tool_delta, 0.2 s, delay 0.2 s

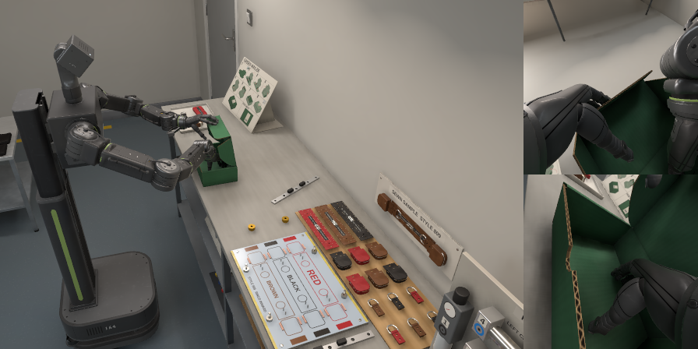R -204 1114 1714, 1 100 2, 45 -2 89, 81, tips 13 -8 103, 18 89 104, 4 88 105, -11 90 102, -24 88 86. L -224 939 1770, 82 55 -17, -53 84 12, 81, tips 12 10 103, 18 -86 105, 4 -90 106, -11 -90 102, -24 -86 87. Base. Camera 1947, 0 55 83, 100 -1 0

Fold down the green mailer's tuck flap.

R500498507503501500499t501502501i500500500m500495502r500500500l500499500 L486523545500500500500t500500500i499503501m500500500r500501500l500498498 B500500500
